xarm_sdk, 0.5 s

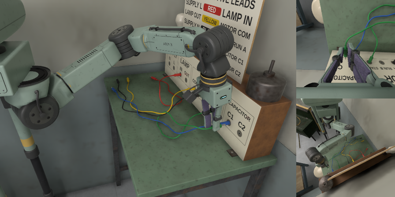R 747 -140 114, 20 4 -98, -17 99 0, 11. Base. Camera 465 -607 504, 15 84 -52, 98 -17 1
arm.set_servo_cartesian([746.8, -140.5, 113.7, 179.8, 11.8, -170.4])
arm.set_gripper_position(75)
base.move(0.0, 0.0, 0.0)

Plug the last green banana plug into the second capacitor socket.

arm.set_servo_cartesian([774.4, -161.4, 90.0, 180.0, 12.1, -173.0])
arm.set_gripper_position(0)
base.move(-0.1, 0.0, 0.0)
